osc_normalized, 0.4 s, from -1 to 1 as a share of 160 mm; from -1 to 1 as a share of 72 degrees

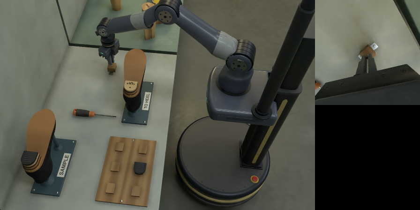R 674 -110 859, 1 0 -100, -41 -91 0, 8. Base. Camera 291 1036 2067, 7 -60 -80, -99 -13 0

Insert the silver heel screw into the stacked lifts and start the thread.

[-0.017, 0.023, 0.353, 0.000, 0.000, 0.000, 0.99, 0.000, 0.000, 0.000]
